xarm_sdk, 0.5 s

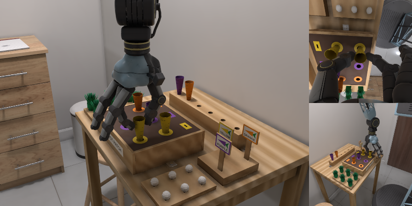R 380 134 125, 0 0 -100, -98 -21 0, 24, tips 0 -25 176, 30 105 171, 0 22 178, -30 106 171. Camera 217 -503 472, 28 87 -42, 95 -31 0
arm.set_servo_cartesian([379.8, 134.5, 124.6, 179.7, 0.0, -77.6])
arm.set_gripper_position(134)
arm.move_thumb(0.0, -25.2, 175.8)
arm.move_index(30.3, 105.4, 170.6)
arm.move_middle(0.0, 22.1, 178.3)
arm.move_ring(-30.3, 105.7, 170.5)

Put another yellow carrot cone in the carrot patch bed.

arm.set_servo_cartesian([380.3, 134.7, 115.4, 179.9, 0.1, -77.6])
arm.set_gripper_position(163)
arm.move_thumb(0.0, -28.5, 176.1)
arm.move_index(30.3, 106.1, 170.5)
arm.move_middle(0.0, 25.8, 178.7)
arm.move_ring(-30.3, 105.4, 170.7)
